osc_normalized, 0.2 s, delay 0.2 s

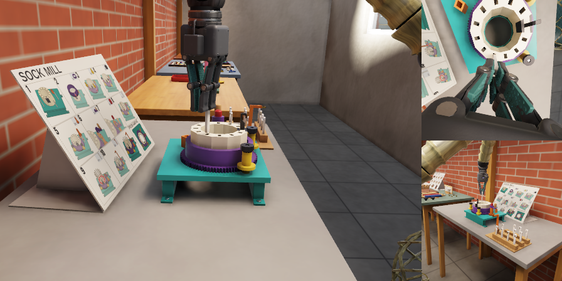R 695 34 202, 0 0 -100, -88 47 0, 5. Base. Camera 658 751 346, 3 -95 -30, -100 -4 3

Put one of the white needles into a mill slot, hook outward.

[0.000, -0.002, -0.064, 0.000, 0.000, 0.000, 1.00, 0.000, 0.000, 0.000]
